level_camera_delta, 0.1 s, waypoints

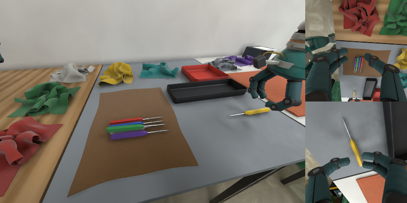R 327 201 256, 0 100 0, 9 0 100, 26, tips 0 -22 129, 12 21 131, -12 21 130. L -222 38 134, 0 100 -1, -21 1 98, 39, tips 0 29 145, 12 -28 146, -12 -28 146. Base. Head -12 38. Camera 248, 0 61 79, 100 0 0

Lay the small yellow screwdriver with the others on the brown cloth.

R507507502499471500501t500500500i500501499m500500500 L500500500500500500501t500500500i500500500m500500500 B500500500 E496498
